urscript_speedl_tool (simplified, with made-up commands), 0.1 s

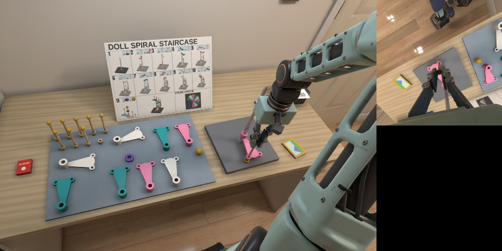R 293 626 464, 0 100 0, -100 0 -7, 12. Base. Camera 770, 8 77 63, 99 -10 0

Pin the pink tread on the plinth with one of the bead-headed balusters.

speedl(in_tool([-0.002, 0.000, 0.030, 0.00, 0.00, 0.00]), a=5)
rq_move(239)
set_base([0.000, 0.000, 0.00])
